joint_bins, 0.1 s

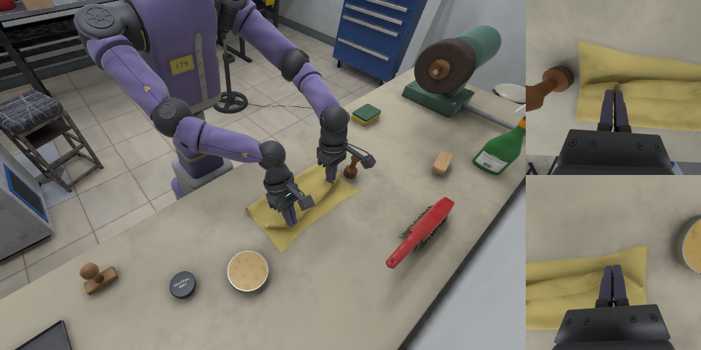R joints 65 -1 -71 42 36 -60 -132, 515 -9 865, 46 0 -89, 0 -100 0, 1. L joints 60 24 -56 57 50 -76 -156, 483 174 864, 20 0 -98, 0 -100 0, 2. Torso joints 403. Camera 727 -277 1414, -51 42 -75, 63 77 1

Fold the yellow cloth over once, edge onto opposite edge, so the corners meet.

127 129 127 131 125 129 132 0 129 127 128 124 128 129 126 76 128
